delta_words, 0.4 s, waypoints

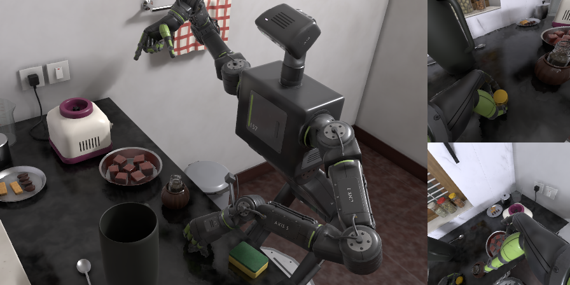R -147 622 1323, 0 65 -76, -96 20 17, 72, tips 15 -12 123, 16 105 124, 6 44 75, -10 40 67, -21 39 60. L 12 1002 951, -16 89 43, 94 0 35, 21, tips 15 -23 124, 15 -75 126, 6 -44 74, -10 -40 66, -21 -39 60. Camera 1870, 3 58 82, 100 -6 0

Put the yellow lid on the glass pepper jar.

R right 0t500500500i500500500m500500500r500500500l500500500 L right 0 close 17t501484496i502519496m500500497r500500497l500500497
